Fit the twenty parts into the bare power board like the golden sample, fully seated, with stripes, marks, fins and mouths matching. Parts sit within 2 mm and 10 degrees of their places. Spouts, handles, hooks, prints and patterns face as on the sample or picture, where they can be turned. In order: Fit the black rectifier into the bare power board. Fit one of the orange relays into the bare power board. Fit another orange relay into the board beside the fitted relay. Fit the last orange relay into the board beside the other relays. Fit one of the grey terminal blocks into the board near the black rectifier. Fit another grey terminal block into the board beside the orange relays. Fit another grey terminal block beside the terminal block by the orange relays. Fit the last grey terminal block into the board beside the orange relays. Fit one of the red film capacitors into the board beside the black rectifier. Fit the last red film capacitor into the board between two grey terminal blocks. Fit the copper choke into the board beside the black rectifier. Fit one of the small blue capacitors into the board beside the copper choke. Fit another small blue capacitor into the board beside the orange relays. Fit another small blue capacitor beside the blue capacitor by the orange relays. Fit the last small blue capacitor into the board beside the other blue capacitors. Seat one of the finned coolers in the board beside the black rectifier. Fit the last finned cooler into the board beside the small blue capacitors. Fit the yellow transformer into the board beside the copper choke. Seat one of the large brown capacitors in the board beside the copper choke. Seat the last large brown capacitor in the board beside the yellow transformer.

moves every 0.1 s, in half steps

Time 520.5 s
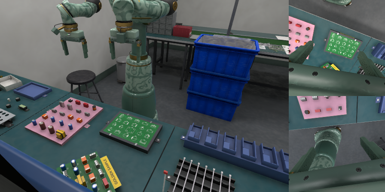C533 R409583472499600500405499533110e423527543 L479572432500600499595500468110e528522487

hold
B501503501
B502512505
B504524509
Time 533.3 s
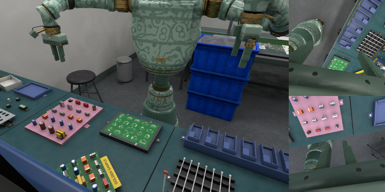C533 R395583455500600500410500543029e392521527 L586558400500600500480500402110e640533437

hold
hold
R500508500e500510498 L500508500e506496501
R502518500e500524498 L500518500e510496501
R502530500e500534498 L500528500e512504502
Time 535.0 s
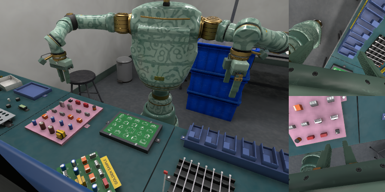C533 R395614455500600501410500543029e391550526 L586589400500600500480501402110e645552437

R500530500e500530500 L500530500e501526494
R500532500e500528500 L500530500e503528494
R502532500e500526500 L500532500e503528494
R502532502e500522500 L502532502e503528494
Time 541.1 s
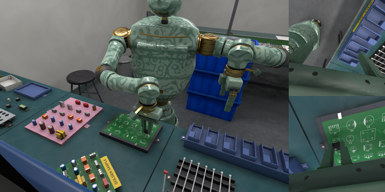C533 R503637386500600501411500545016e453592436 L586605400500600501480501402110e647567434

R500502500
hold
hold
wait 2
R498498502
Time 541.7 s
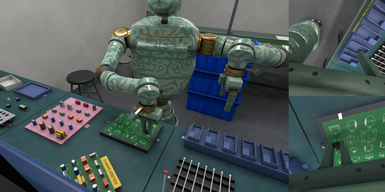C533 R503637386500600501411500545016e453593436 L586605400500600501480501402110e647567434

hold
R498498502
hold
hold
hold
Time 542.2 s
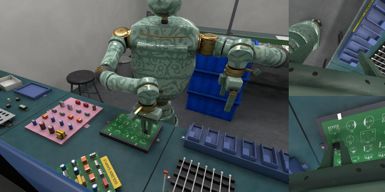C533 R503637386500600501411500545016e453593436 L586605400500600501480501402110e647567434

R504510503
R505520505
R504516503
R502510502
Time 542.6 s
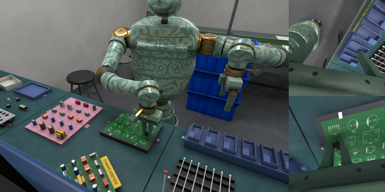C533 R503640386500600501411500545016e453594437 L586605400500600501480501402110e647567434

R500508502
R500508500
R500510500
R500510502
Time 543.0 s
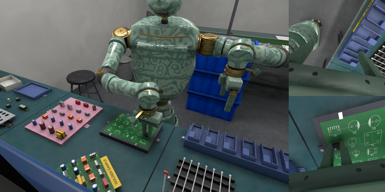C533 R503642386500600501411500545016e454596437 L586605400500600501480501402110e647567434

R500506502
hold
hold
R500502502500500500510
R500502502500500500507
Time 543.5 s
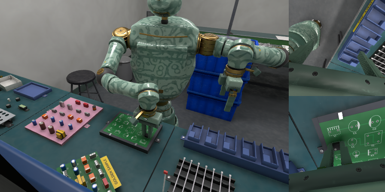C533 R503643386500600501411500545021e454596437 L586605400500600501480501402110e647567434

hold
R500498500
R500492500
R500480500
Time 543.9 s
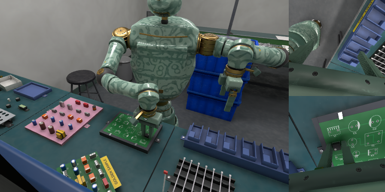C533 R503643386500600501411500545023e454596437 L586605400500600501480501402110e647567434

R496466501
R491454505
R475456509
R454470514
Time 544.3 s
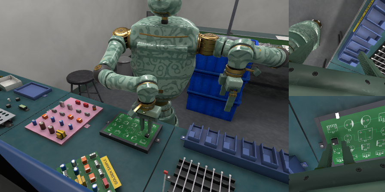C533 R501634387500600500411500545023e450591436 L586605400500600501480501402110e647567434

R433484521e439500518
R416492525e428506527
R408498528502500500511e421506536
R403500530e420504542
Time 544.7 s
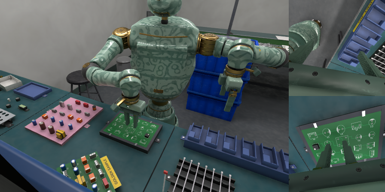C533 R486632392500600500411500545028e434591442 L586605400500600501480501402110e647567434

R403500530e423504546
R403500530e429502549
R403500530e432502554
R403502530e438500556
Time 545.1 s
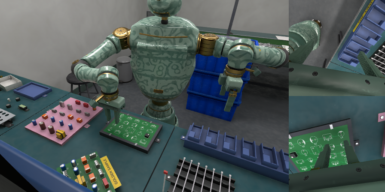C533 R465632398500600501411500545034e418592453 L586605400500600501480501402110e647567434

R403502530e444500557
R405504530e450502558
R403506530
R406508528
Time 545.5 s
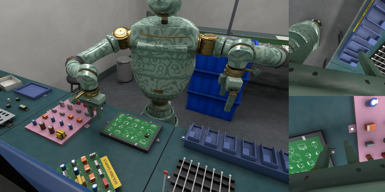C533 R444633405500600501411500545034e407592466 L586605400500600501480501402110e647567434

R409508528
R418508525
R435506520
R458504513
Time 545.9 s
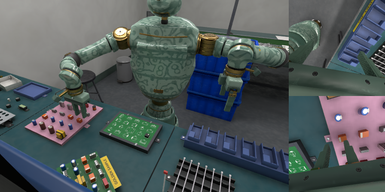C533 R424635411500600501411500545034e400591477 L586605400500600501480501402110e647567434

R477502507e496506514
hold
R498500502
hold
hold
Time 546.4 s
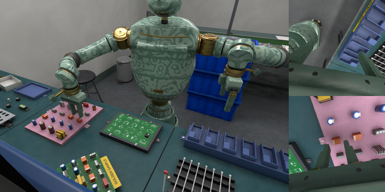C533 R420635412500600501411500545034e400592479 L586605400500600501480501402110e647567434

R502516500
R502532500498500500500
R502536500
R502532502
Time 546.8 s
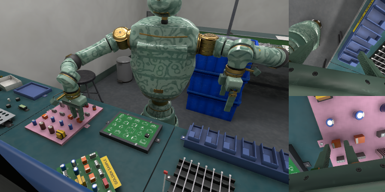C533 R421641412500600500411500545034e400595480 L586605400500600501480501402110e647567434

R502520502
R500508500
R500502500
hold
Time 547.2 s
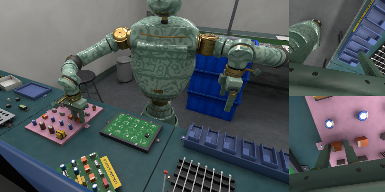C533 R421644412500600500411500545034e401597480 L586605400500600501480501402110e647567434

hold
R500498500500500500482
hold
R500500502
hold
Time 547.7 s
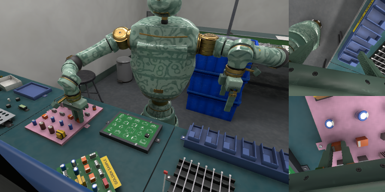C533 R421644412500600500411500545021e401596480 L586605400500600501480501402110e647567434

R500492502500500500494
R500478500
R506462501
R516448500
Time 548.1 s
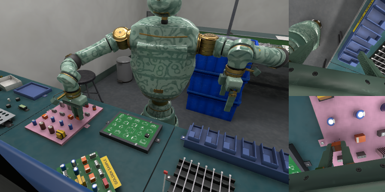C533 R422638412500600500411500545021e400594480 L586605400500600501480501402110e647567434

R534446499
R555452495
R574468492
R586486491e526500455
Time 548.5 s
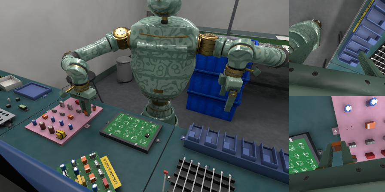C533 R435629410500600500411500545021e401589473 L586605400500600501480501402110e647567434

R592496492e533508452
R594500492e535504450
R594500492e537502448
R594500492e541502449
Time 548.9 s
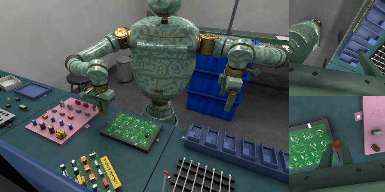C533 R455629408500600501411500545021e409590462 L586605400500600501480501402110e647567434

R594504492e547504450
R592508492e553506451
R592514492e557510453
R590520492e560514458
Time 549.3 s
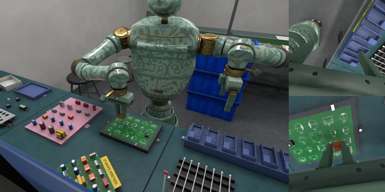C533 R476632406500600501411499545021e420591451 L586605400500600501480501402110e647567434

R580520492e555516465
R563520496e548516476
R541516497e532514486
R520512499e517512494
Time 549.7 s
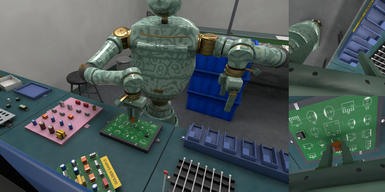C533 R488636405500600501411500545021e430594445 L586605400500600501480501402110e647567434

R506506501
hold
R500500502
hold
hold
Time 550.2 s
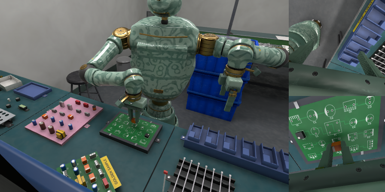C533 R488637405500600501411500545021e431595445 L586605400500600501480501402110e647567434

R500508500
R500518500
R500518502
R500512502
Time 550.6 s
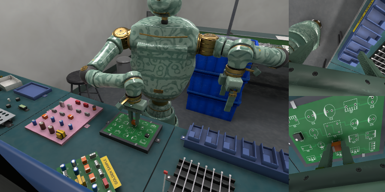C533 R488640405500600501411500545021e431597446 L586605400500600501480501402110e647567434

R500510500
R502512500
R502508502
hold
